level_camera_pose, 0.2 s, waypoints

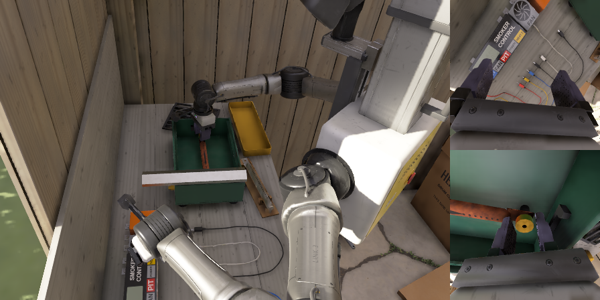R -28 878 1075, 0 100 0, -50 0 87, 34. L -104 716 481, -14 89 44, 80 -16 58, 94. Base. Camera 965, 4 66 75, 100 -6 0
R493720519500600500450500587034 L474679370486589544580484558094 B500500500

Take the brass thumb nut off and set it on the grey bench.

R493720519500600500496500600034
